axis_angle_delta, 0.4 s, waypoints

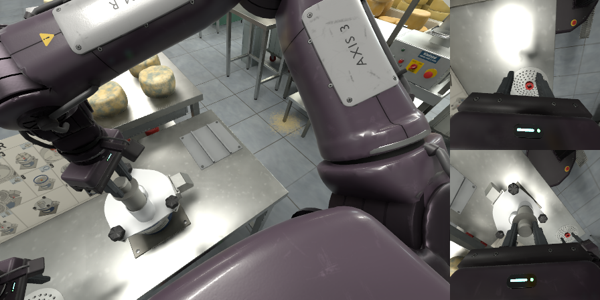R 409 39 328, 0 0 -100, -76 65 0, 31. L 366 314 141, 0 0 -100, -98 21 0, 47. Base. Camera 118 -39 709, 51 -34 -79, -55 -84 0

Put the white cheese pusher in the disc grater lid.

right position: -0.1 0.0 -5.2; rotation: -0.45 -0.02 0.89 0.2; gripper: 0.0
left position: 0.0 0.0 0.0; rotation: 0.80 0.60 0.00 0.4
base: 0.1 0.0 0.0
